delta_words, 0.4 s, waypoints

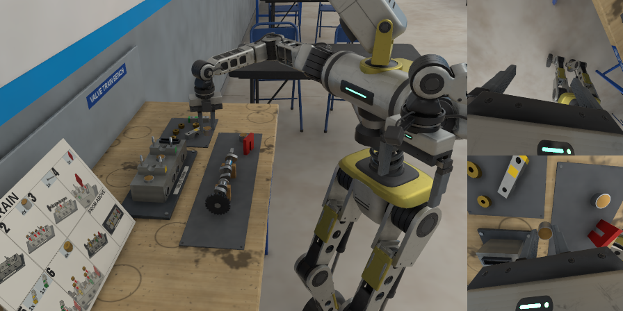R -117 663 1344, 0 100 0, 99 0 16, 28. L 309 453 654, 0 100 0, -46 0 89, 110. Base. Camera 745, -2 50 86, 100 4 0

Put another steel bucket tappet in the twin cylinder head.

R left 115 up 46 near 101 cw 6 close 9 L right 0 B500500500
